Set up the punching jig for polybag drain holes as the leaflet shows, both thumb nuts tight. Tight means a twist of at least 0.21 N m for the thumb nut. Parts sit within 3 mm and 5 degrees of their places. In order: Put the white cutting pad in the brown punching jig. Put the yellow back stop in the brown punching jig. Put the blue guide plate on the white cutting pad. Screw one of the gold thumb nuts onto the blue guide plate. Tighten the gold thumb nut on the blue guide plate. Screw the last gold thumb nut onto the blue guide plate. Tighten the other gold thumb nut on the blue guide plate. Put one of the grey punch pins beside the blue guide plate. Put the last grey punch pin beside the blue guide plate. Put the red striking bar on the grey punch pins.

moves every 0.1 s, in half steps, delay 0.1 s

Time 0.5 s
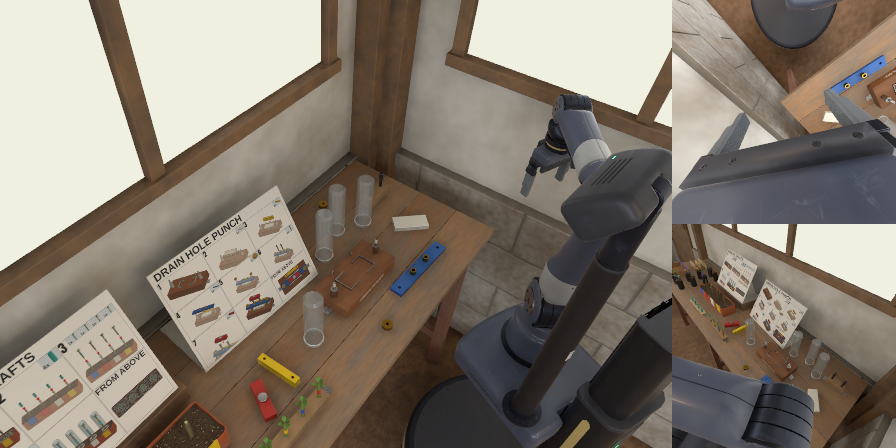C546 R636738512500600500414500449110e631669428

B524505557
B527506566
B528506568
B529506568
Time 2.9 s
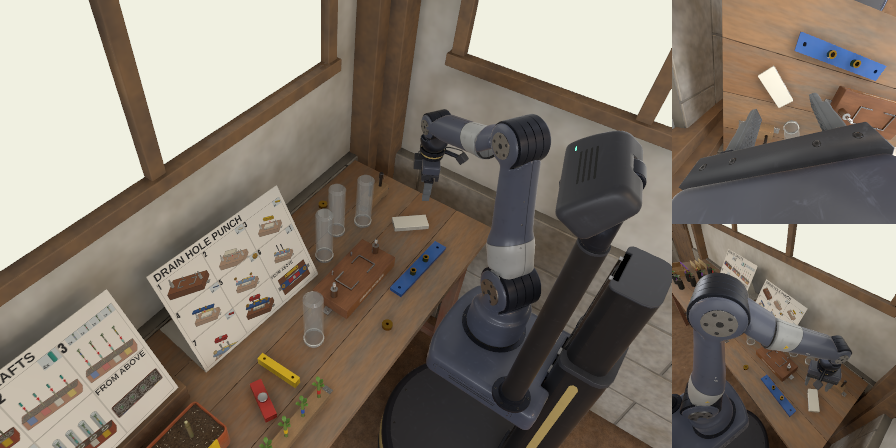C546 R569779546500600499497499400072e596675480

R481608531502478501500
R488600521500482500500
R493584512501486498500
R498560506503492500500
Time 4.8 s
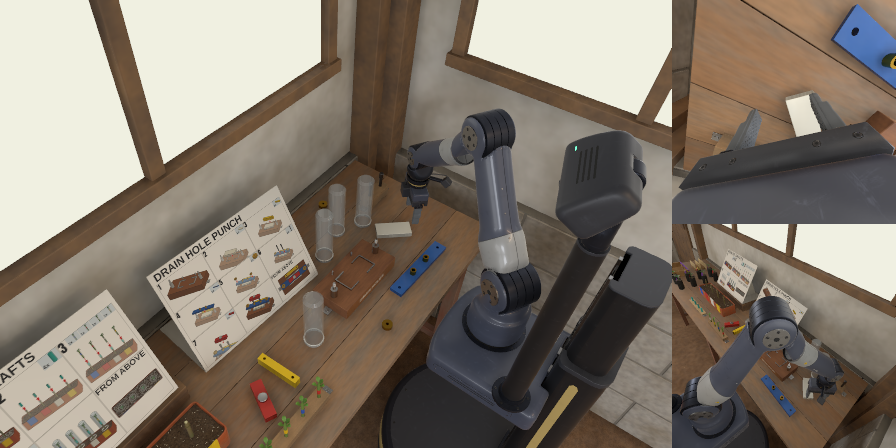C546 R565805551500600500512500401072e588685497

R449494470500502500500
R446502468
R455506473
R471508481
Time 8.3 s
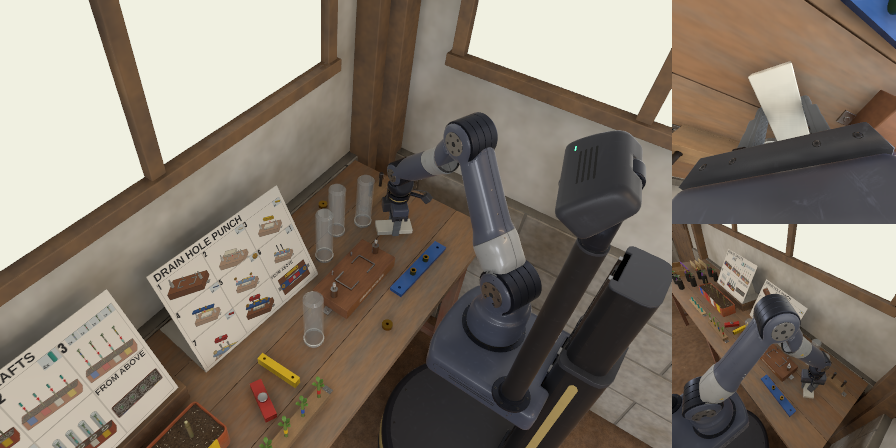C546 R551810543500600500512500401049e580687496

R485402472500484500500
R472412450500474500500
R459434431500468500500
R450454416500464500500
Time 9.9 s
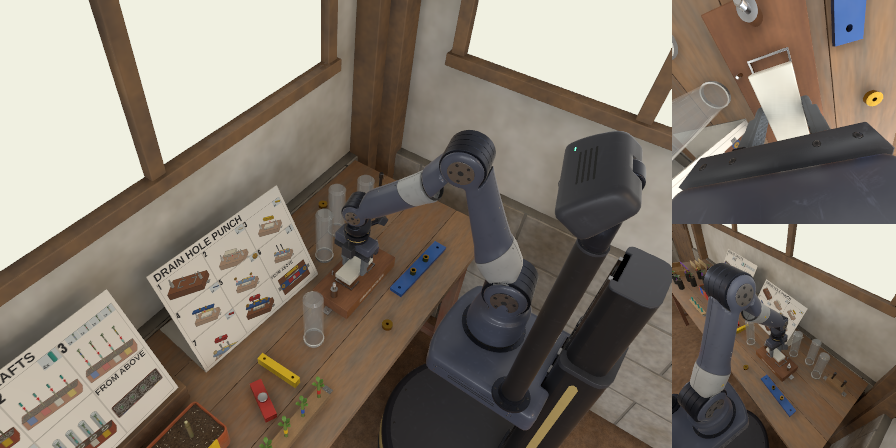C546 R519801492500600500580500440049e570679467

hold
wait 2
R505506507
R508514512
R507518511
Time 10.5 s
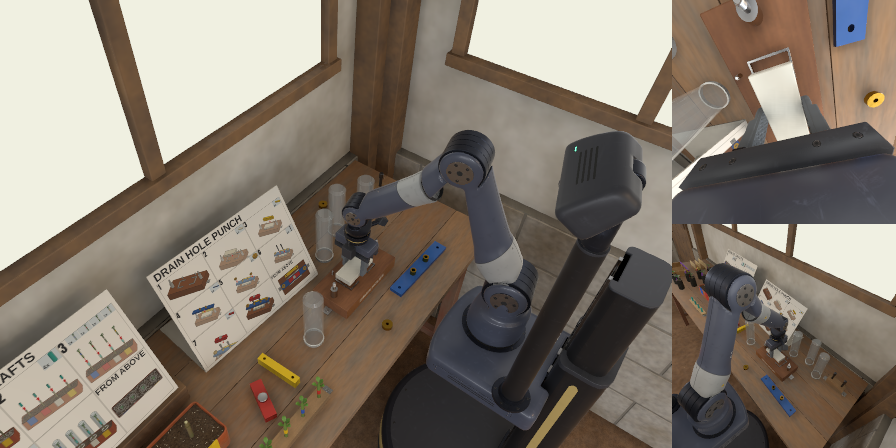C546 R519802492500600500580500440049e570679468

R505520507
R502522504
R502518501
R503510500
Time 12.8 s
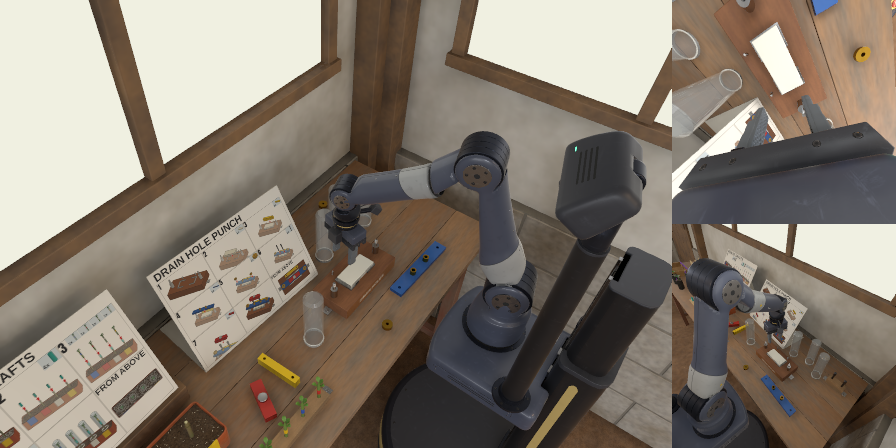C546 R507778485500600500561500421043e575676460

R421452436498536499500
R419458429499538502500
R421466426499540502500
R429474420500542500500
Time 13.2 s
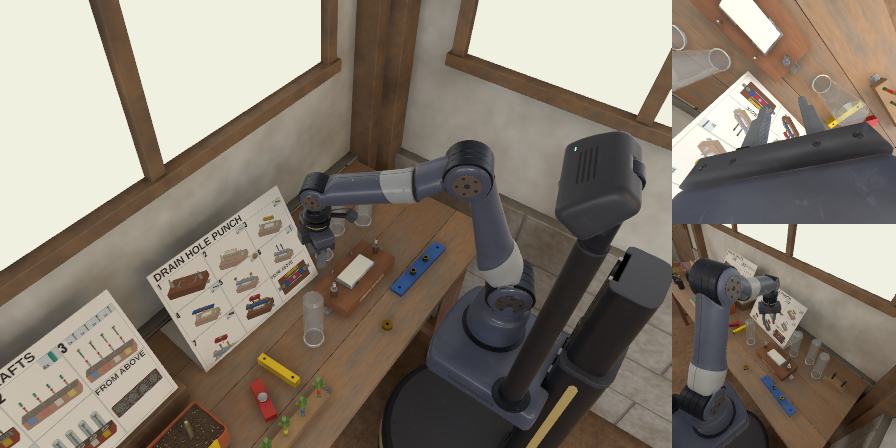C546 R491769473500600500540500408042e568679457

R433482412500546500500
R442492401499550502500
R456504397499550502500
R471518395497554500500
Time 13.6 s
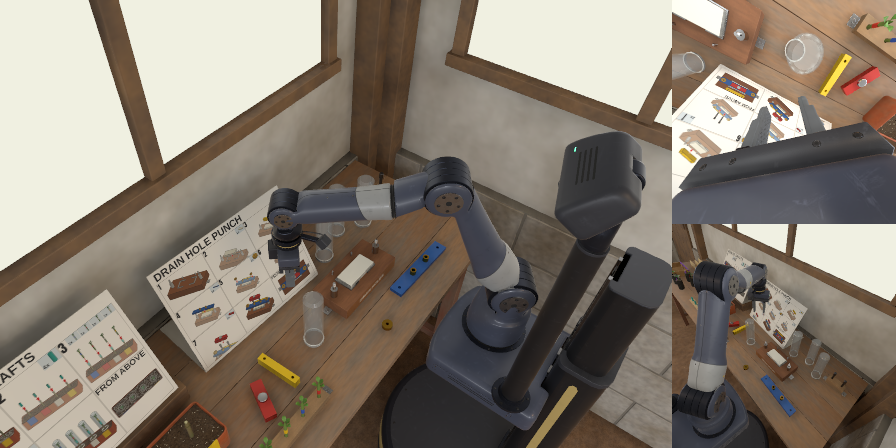C546 R476765454501600501506501400042e558684450

R484534398497554500500
R496554405499552502500
R503570416499550502500
R504588436499544502500
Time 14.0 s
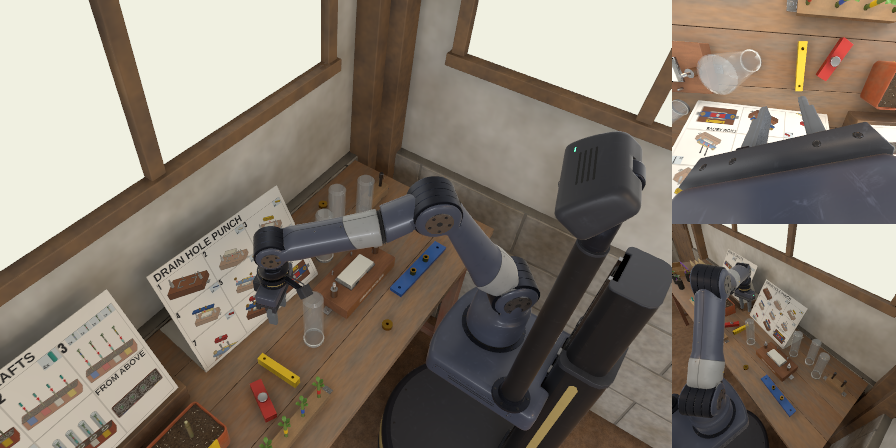C546 R471775429500600500463500407042e550690439

R505598457500534500500
R504596480500522500500
R504584493499512502500
R503558500
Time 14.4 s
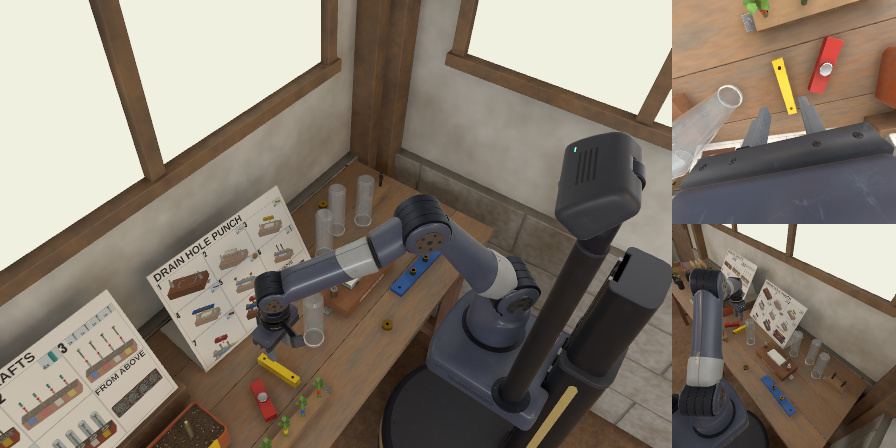C546 R472793421501600501444501417042e546695435

R502534501
R502514501
R502502501
hold
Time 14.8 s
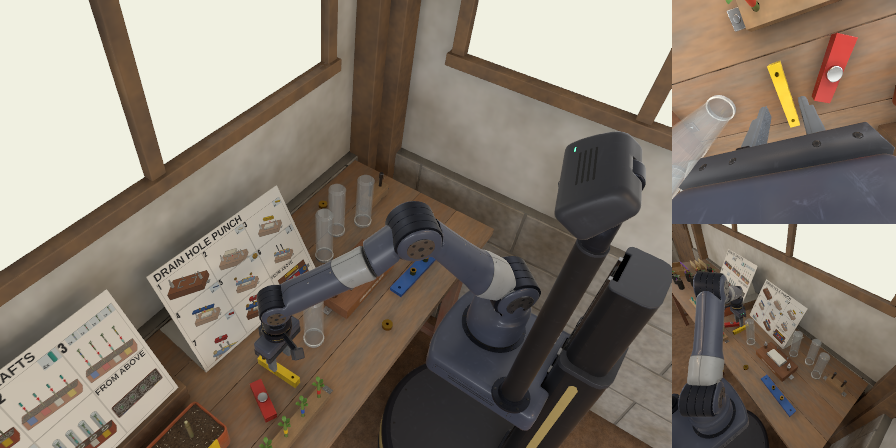C546 R472803421500600500442500418042e543699435

R502498501
hold
hold
hold
R503498503
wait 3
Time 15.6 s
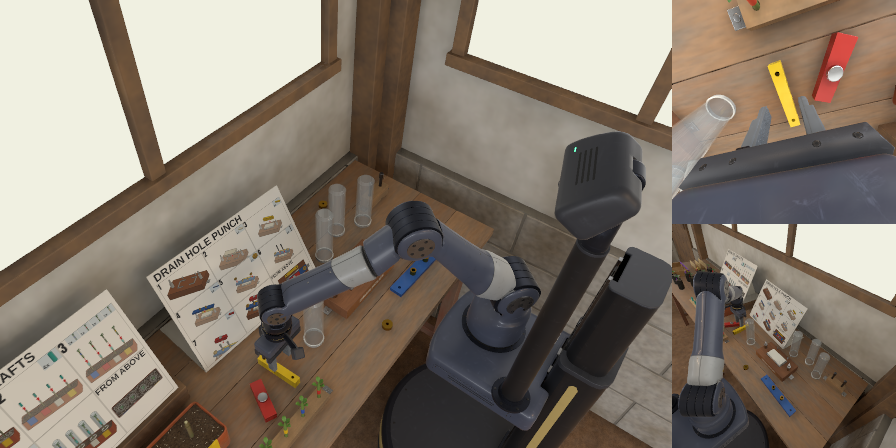C546 R472802421500600500442500418042e543698435

R499510502
R495524503500498500500
R495540503
R496548502500498500500
R499540502500498500500
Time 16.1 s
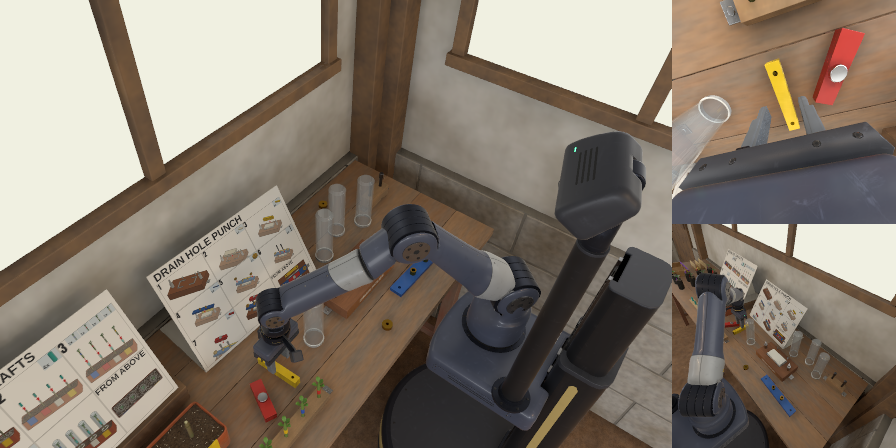C546 R471808421500600500443500418042e540701435

R502524501
R502510501
hold
hold
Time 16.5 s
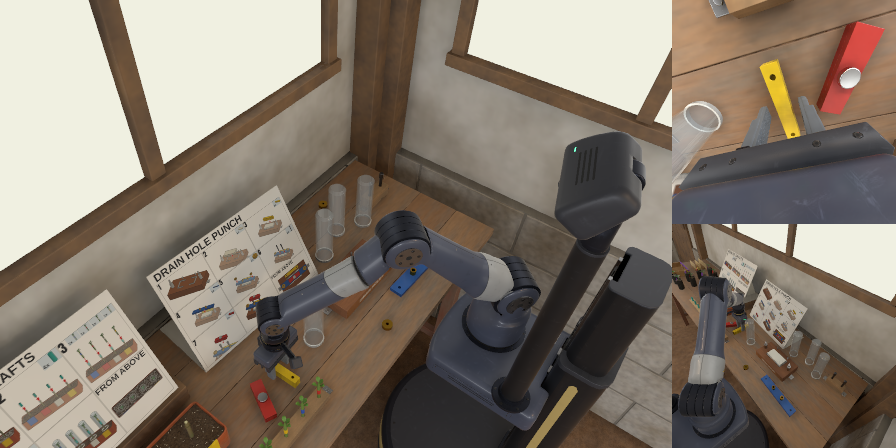C546 R470814421500600500444500417042e537705434

R503498500500500500460
R503498500500500500460
R502498501500500500460
R502498501
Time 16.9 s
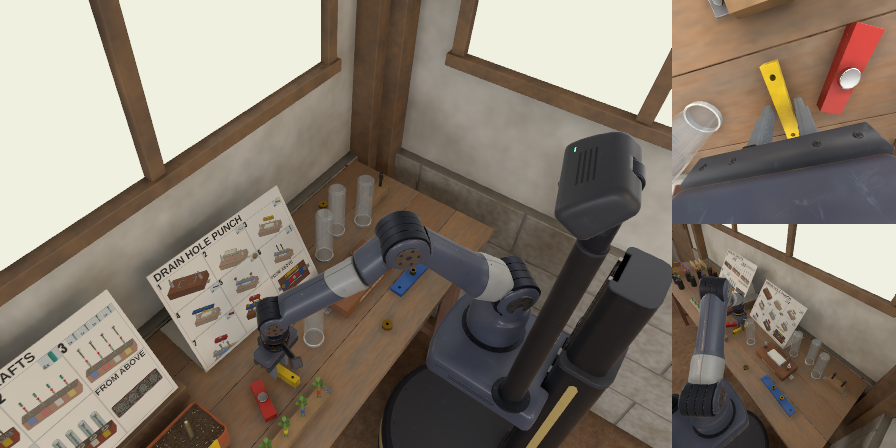C546 R470814421500600500444500417026e538705434

hold
hold
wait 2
R503482500
R503460500
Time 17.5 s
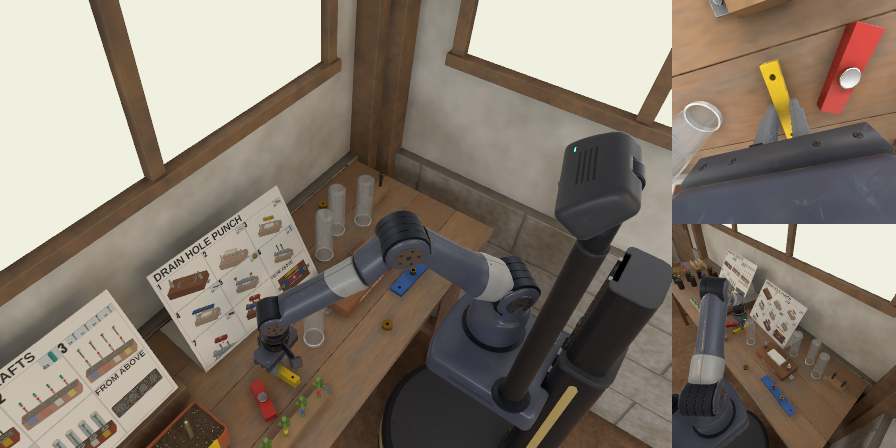C546 R470814421501600500444500417019e537705434

R502428501
R502404501
R502392501
R504386501500498500500
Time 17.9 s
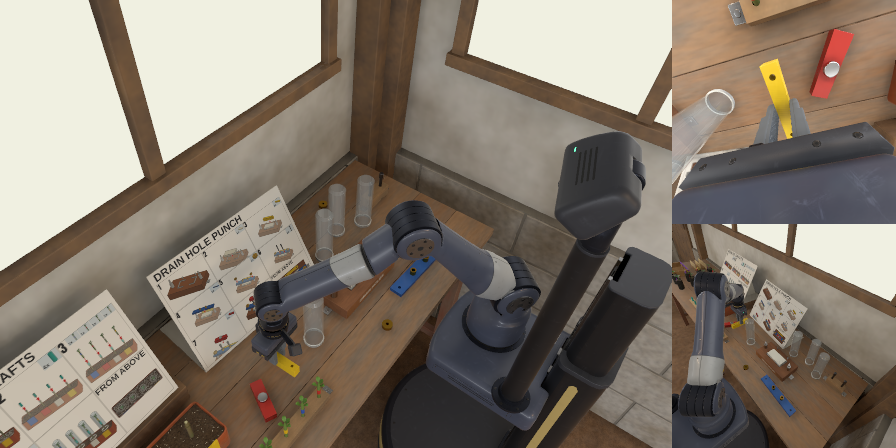C546 R470797421500600500444500417019e543699435

R506386505500492500500
R510388513500484500500
R519400534500472500500
R529412556500462500500
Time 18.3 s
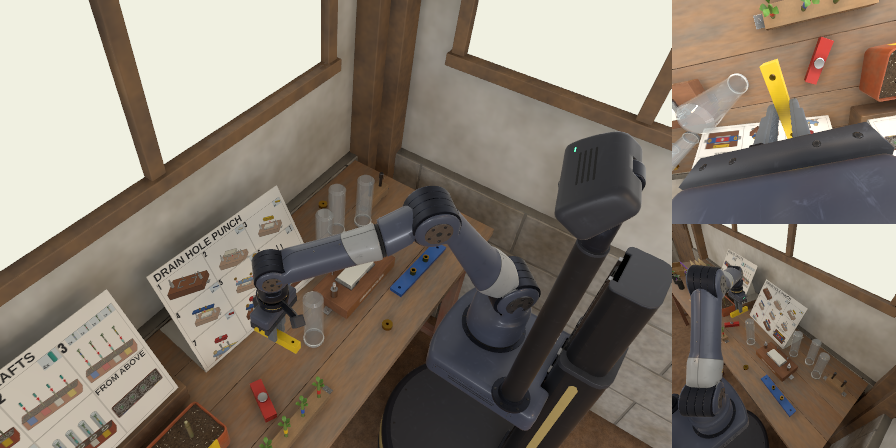C546 R471773423500600500451500413019e551690437

R541432576500456500500
R548454590500454500500
R550476596501454498500
R550490599501454498500
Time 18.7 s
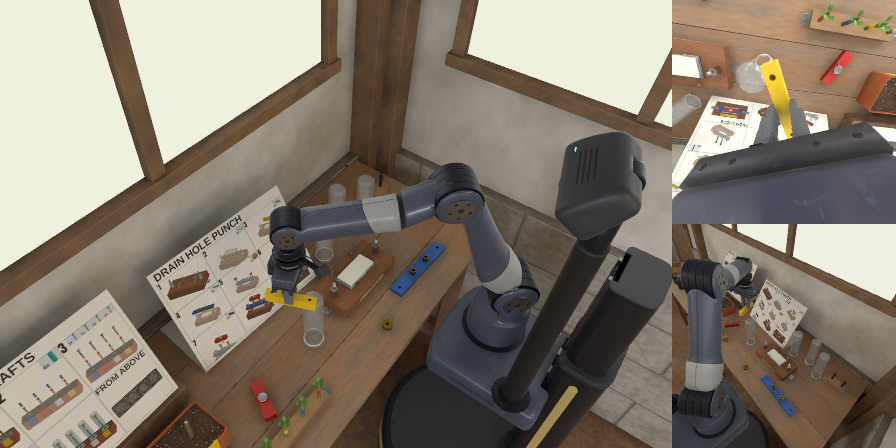C546 R480760440500600499482499402019e561682445

R551502601502452501500
R551512601502454501500
R551520598503456500500
R550528596501456498500
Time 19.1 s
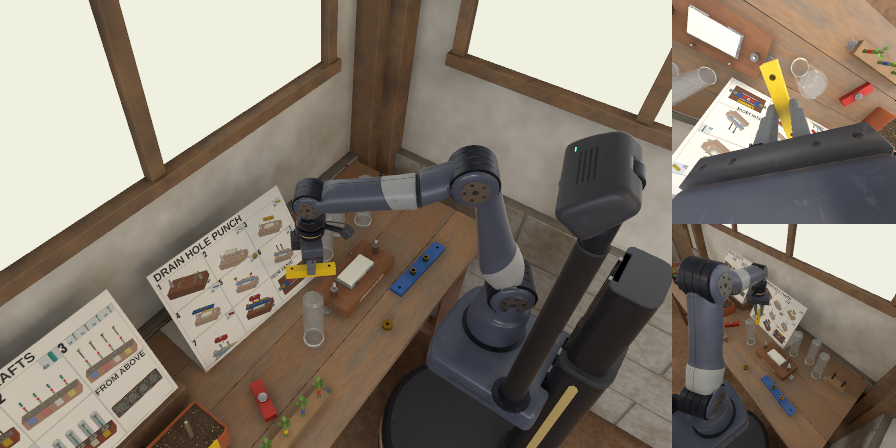C546 R491762462500600499518499402019e571677452

R548536595500456500500
R546544591502456501500
R545554590503456500500
R543560583503458500500
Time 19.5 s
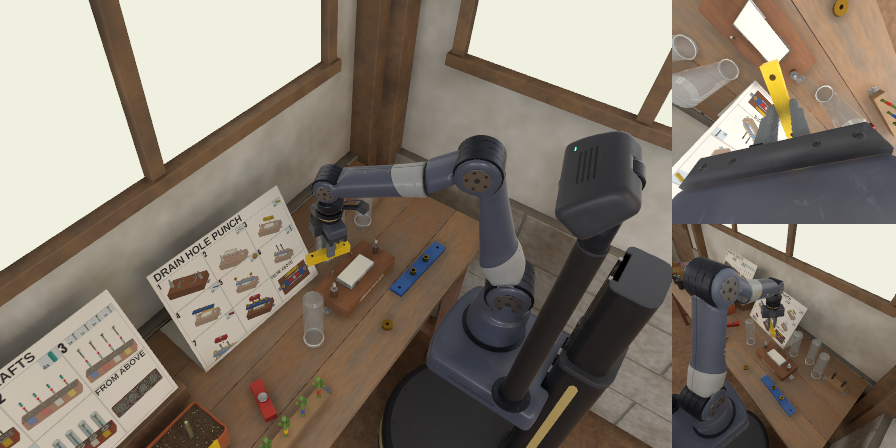C546 R502772485500600500553500415019e575676460

R539570577500460500500
R533576567502462501500
R524578549503466500500
R518572531503474500500
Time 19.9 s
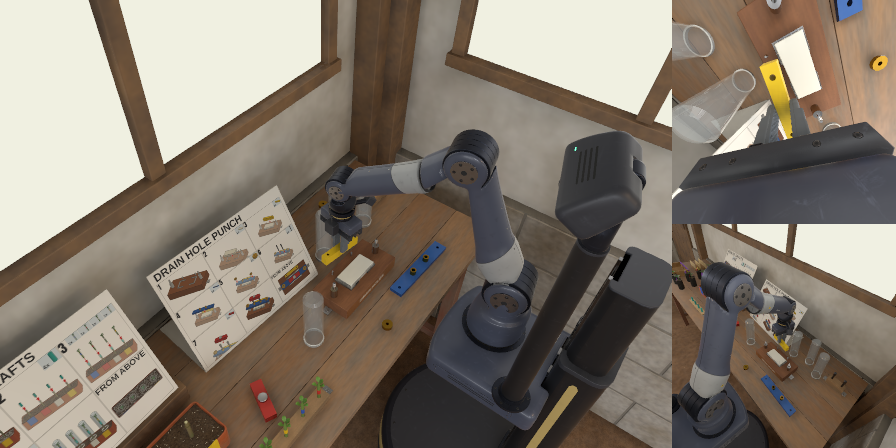C546 R509786498500600500573500431019e572678466

R510552516500484500500
R506532505500490500500
R502514501
hold
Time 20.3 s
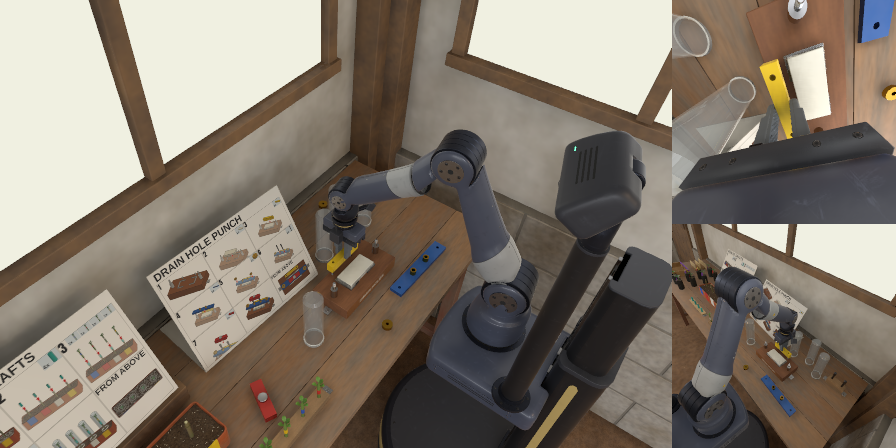C546 R511797501501600500580500440019e567682471

hold
hold
R500506500
R500516500
R502522501
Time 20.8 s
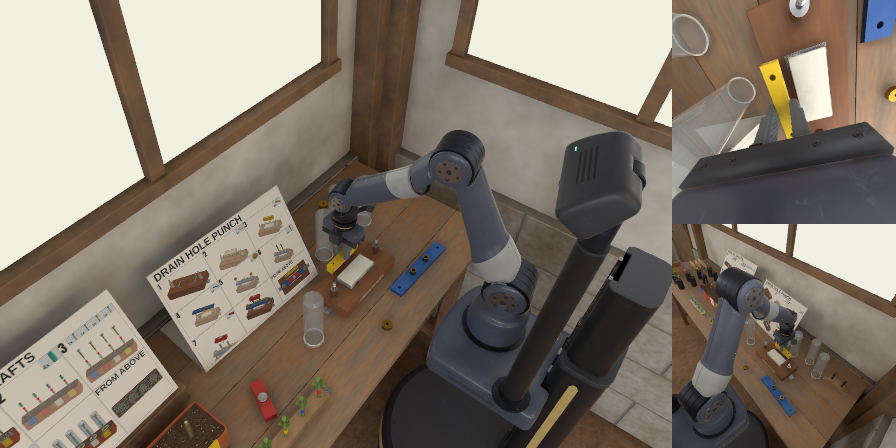C546 R510798501500600500580500440019e566682471

R502524501499498502500
R503520500
R503516500500500500500
R500510500
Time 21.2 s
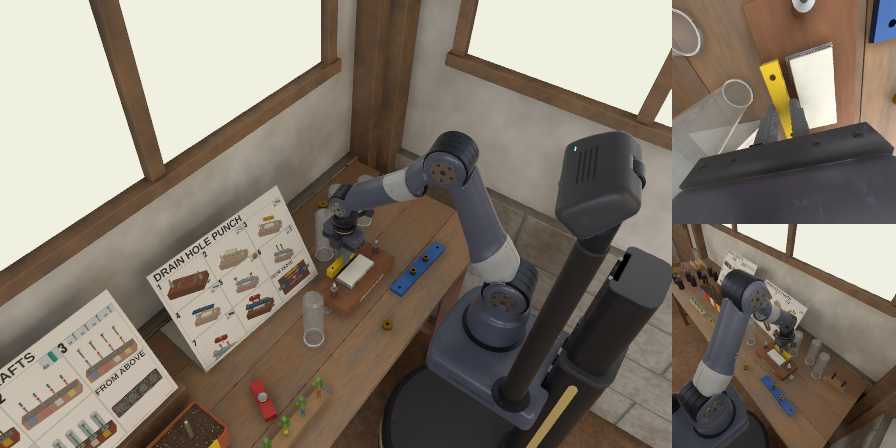C546 R511804501500600500580500440019e563684473

hold
hold
R503502500500500500511
hold
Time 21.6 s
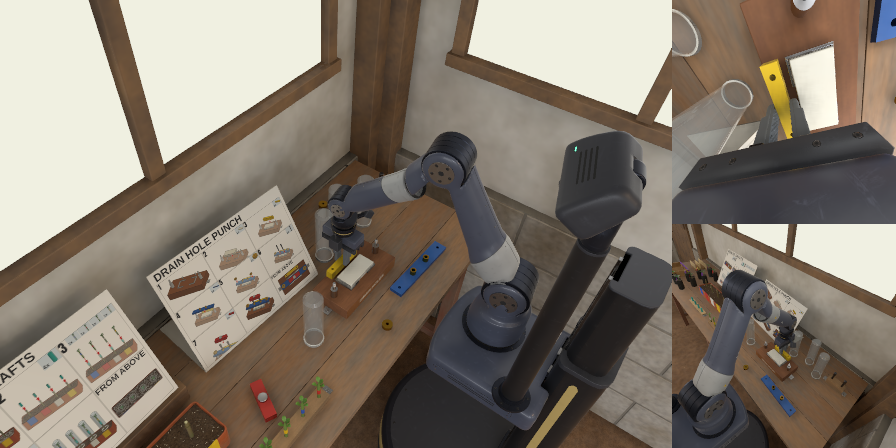C546 R510804501501600500580499440021e563685473

hold
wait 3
R506482500
R517470496500500500532
R553474487
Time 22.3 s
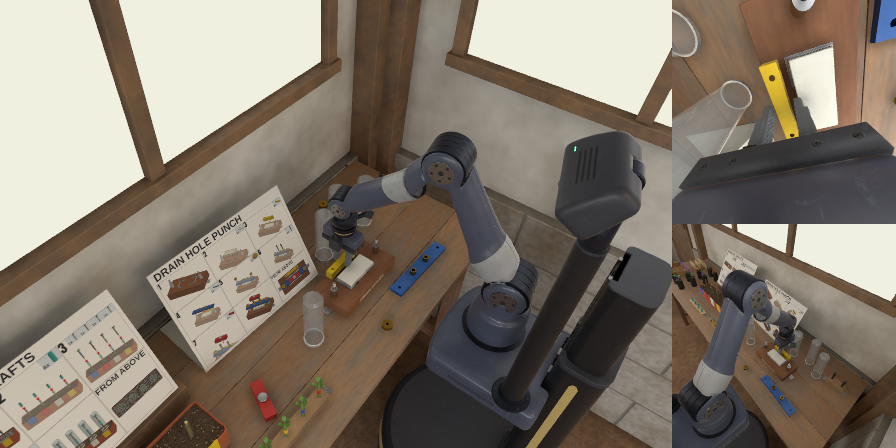C546 R511803501501600500580499440030e564684473

R590486479502502501500
R610494478
R616500477500502500500
R618502481498502499500
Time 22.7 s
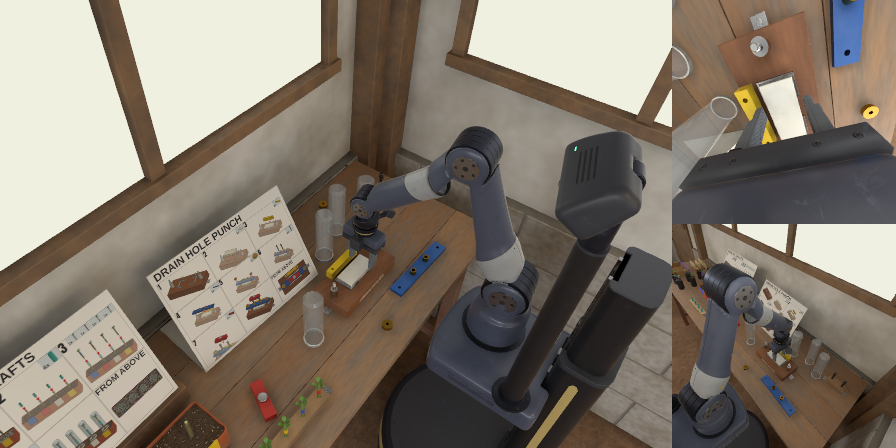C546 R527799497500600501580500440060e576677468

R618504490498502499500
R613508509500504500500
R609512526
R590516545501502498500
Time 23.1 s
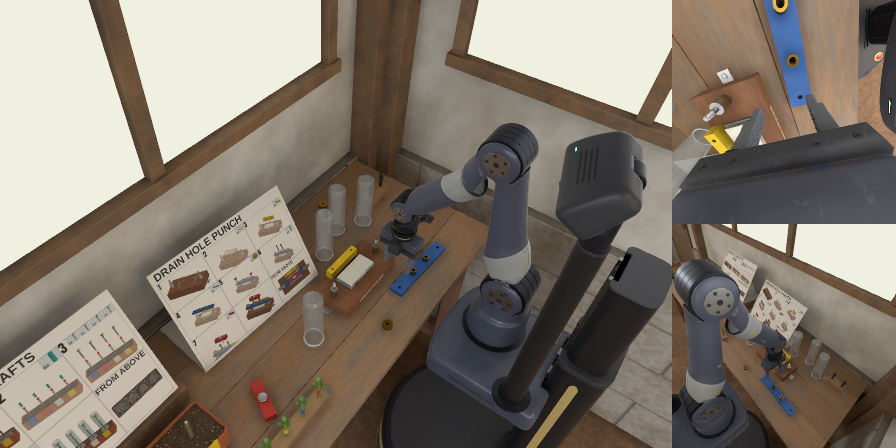C546 R552800495499600500578500438062e590672464

R566520555501504498500
R538522545
R518518528
R507510514
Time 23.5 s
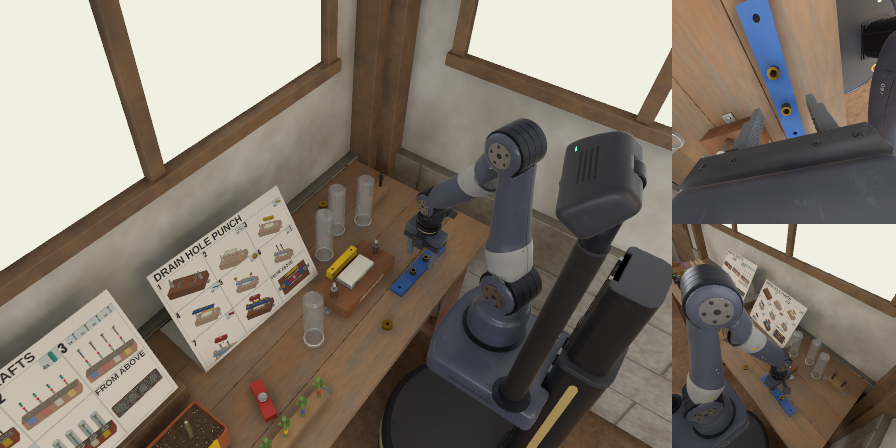C546 R567804504499600500577500436062e593672470

hold
R500500503
hold
hold
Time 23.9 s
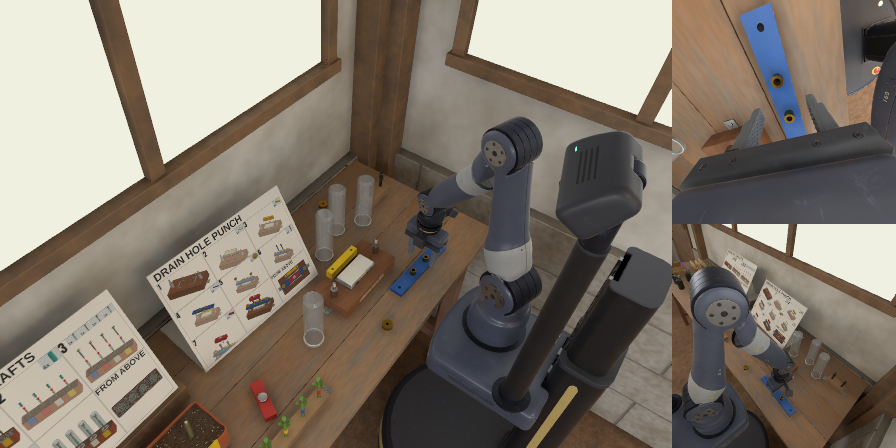C546 R568806506500600500577500436062e592673472

hold
R500500500
hold
R500500500
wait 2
R498512499
R498526499
R500540500
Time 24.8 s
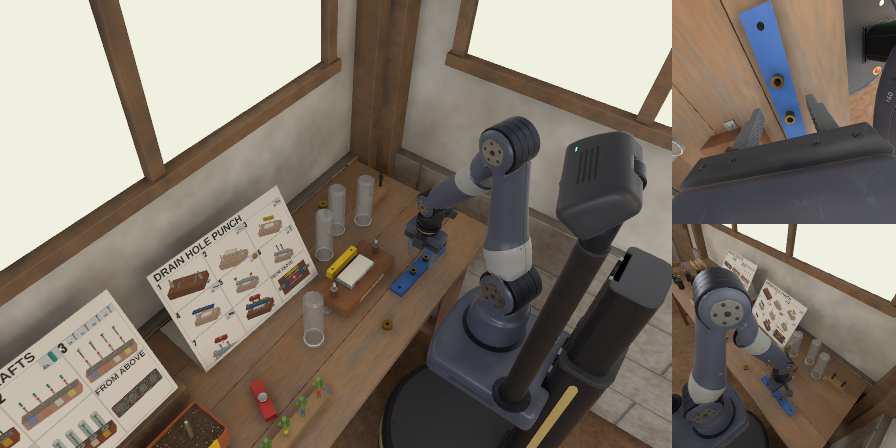C546 R568808506500600500577500436062e591674473

R500546500
R501538498
R501522498
R501510498
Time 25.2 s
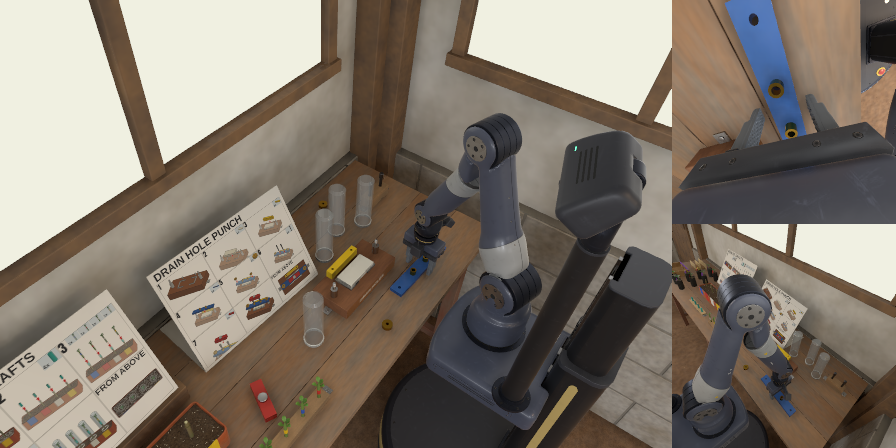C546 R568816506500600500577500436062e585678481

hold
R502500501
R502500501500500500460
R500500500500500500460
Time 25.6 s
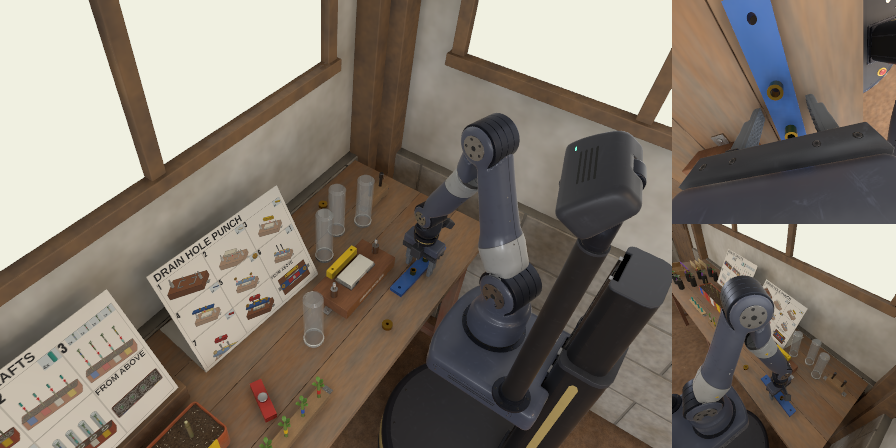C546 R568817506500600500577500436062e584678482

R500498500500500500460
R500498500500500500460
R500500500500500500460
R500500500500500500490
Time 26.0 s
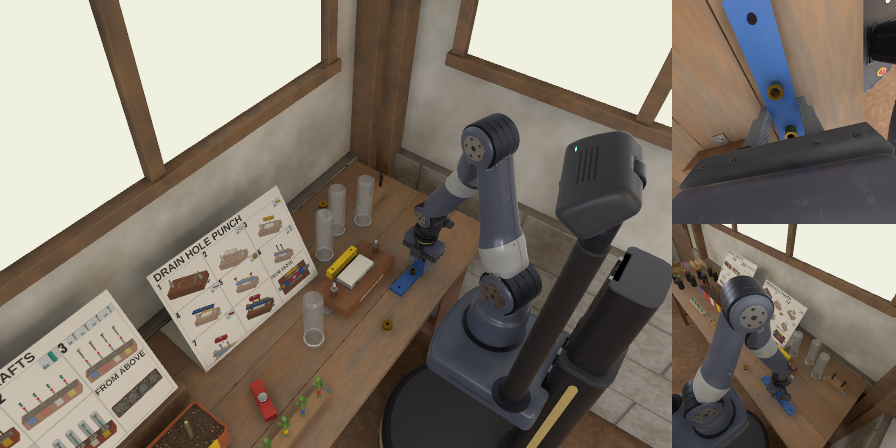C546 R568817506500600500577500436040e584678482

R500500500500500500490
R501500498500500500490
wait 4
R502482501
R500460500
R490432497
R477412494500498500500
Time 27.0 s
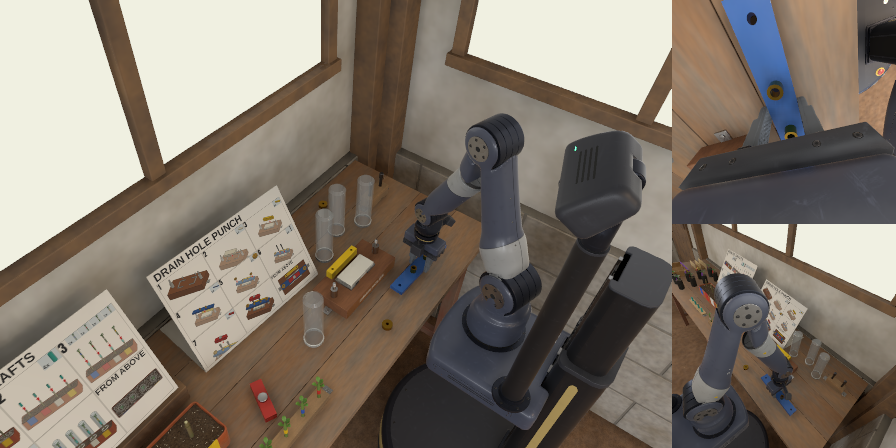C546 R568813506500600500577500436040e587676479

R446418486
R416438479500498500500
R398458475
R394466474499496502500
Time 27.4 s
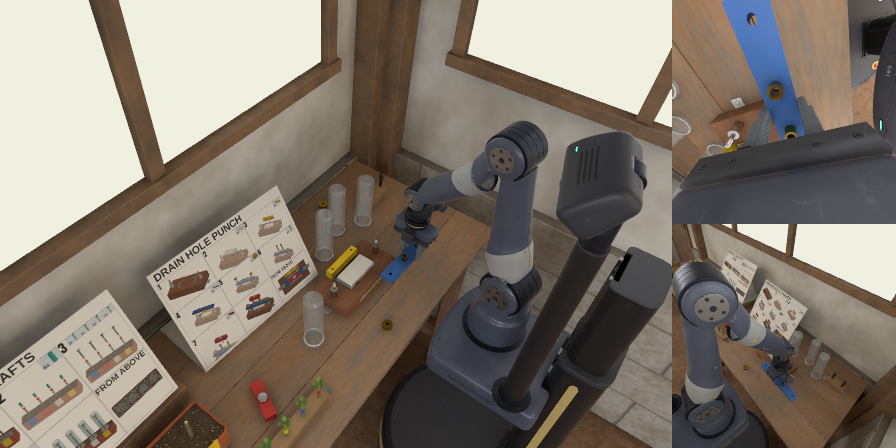C546 R557797503501600500578500437040e593672465

R391472474
R394478474499498502500
R404486474499498502500
R419490479499496502500
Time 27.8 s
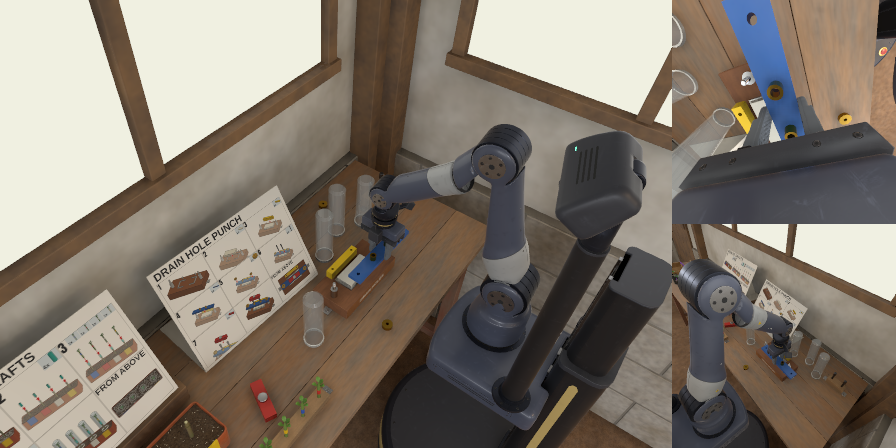C546 R531791497501600500579500439040e582674464

R443496486
R468500491
R487500497
hold
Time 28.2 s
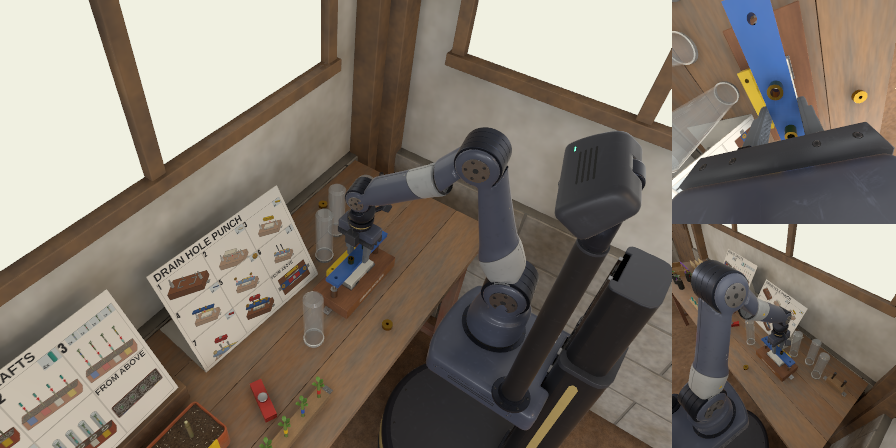C546 R520791494501600500580499440040e577676465

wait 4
R503498500
hold
hold
hold
R502504501
R503514500
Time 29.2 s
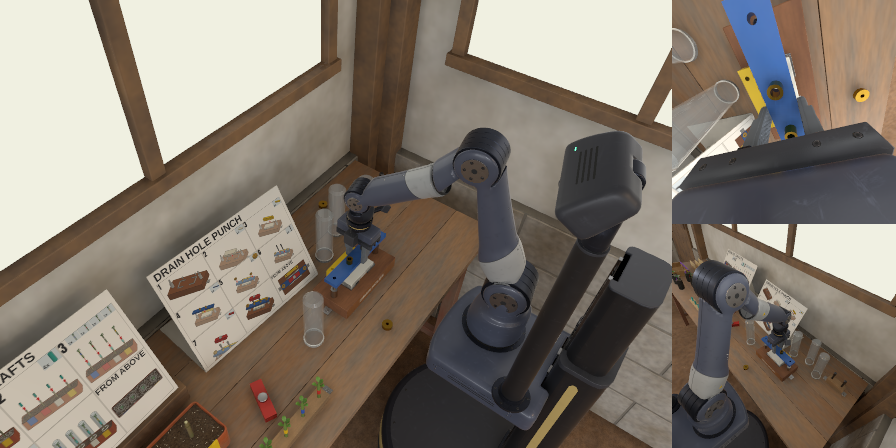C546 R520791494500600500580500440040e577676465

R503518500
R502514501
R502506501
hold
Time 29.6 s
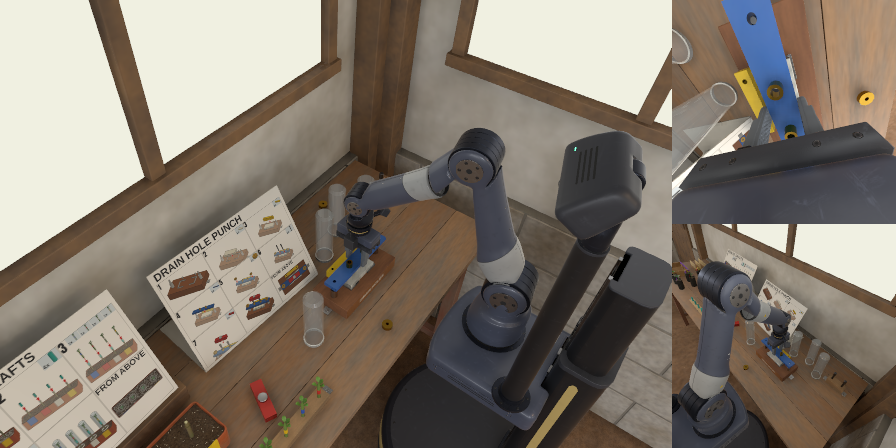C546 R520795494500600500580500440040e575677466

hold
R503510500
R503522500
R501524498
R501516498
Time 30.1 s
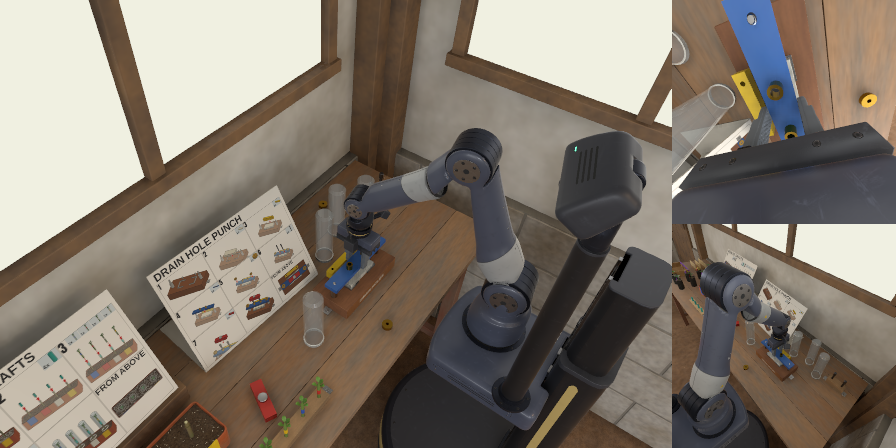C546 R520797494500600500580500440040e573678467

R503508500
hold
hold
R502504501500500500510
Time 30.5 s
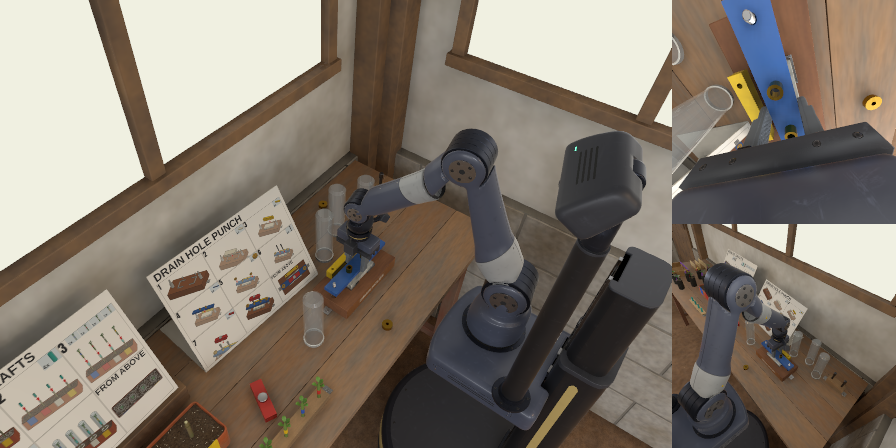C546 R520800494500600500580500440040e571679468

hold
hold
hold
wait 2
R501480498
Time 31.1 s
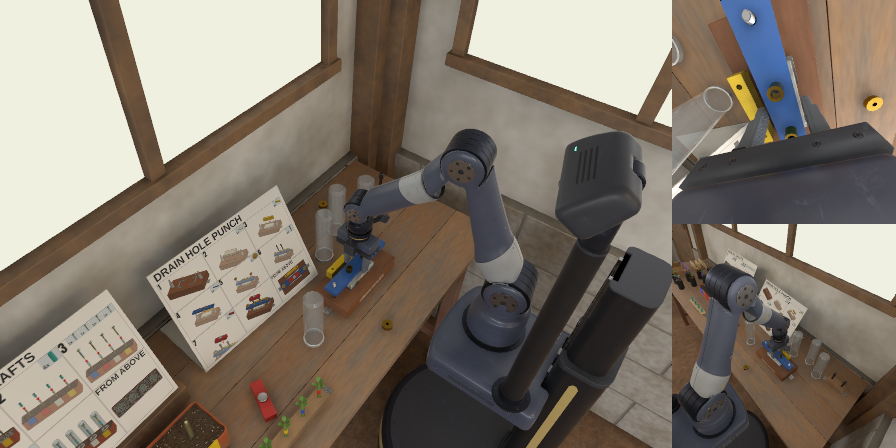C546 R520800494500600500580500440050e571679468

R506462492500498500503
R522454464500496500500
R539460431500494500500
R552480410500494500500
